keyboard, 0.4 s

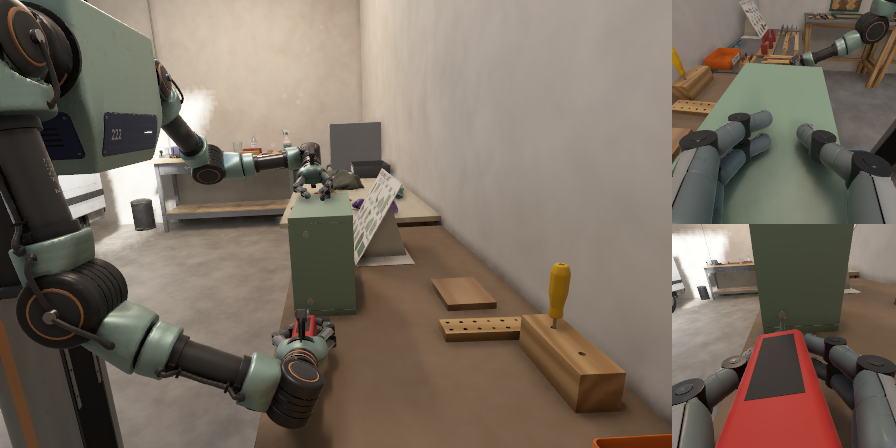R -77 402 711, -1 13 99, 100 0 1, 36, tips 0 -28 144, 12 23 146, -12 26 146. L -66 188 1054, 9 36 -93, -100 3 -9, 22, tips 0 20 145, 12 -18 147, -12 -19 146. Base. Camera 458, -1 25 97, 100 4 0

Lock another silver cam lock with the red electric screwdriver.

R> f2 w18 x15 L> z6
